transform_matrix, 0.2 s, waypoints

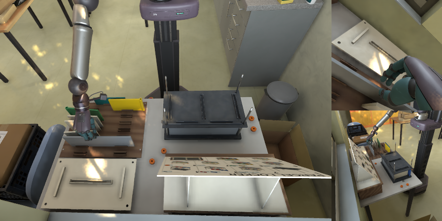R 637 -327 134, 0 0 -100, 100 0 0, 13, tips 15 33 125, 24 61 126, 6 60 126, -10 40 66, -21 39 59. Base. Camera 1056 71 917, -57 -6 -82, -3 100 -6
matrix: 0.002 1.000 -0.004 0.637 1.000 -0.002 0.004 -0.327 0.003 -0.004 -1.000 0.134; gripper: 0.013; thumb: 0.015 0.033 0.125; index: 0.024 0.061 0.126; middle: 0.006 0.060 0.126; ring: -0.010 0.040 0.066; little: -0.021 0.039 0.059
base: 0.000 0.000 0.000

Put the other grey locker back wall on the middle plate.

matrix: 0.001 1.000 0.002 0.638 1.000 -0.001 0.003 -0.328 0.003 0.002 -1.000 0.131; index: 0.023 0.061 0.126; middle: 0.006 0.061 0.126; ring: -0.010 0.040 0.067
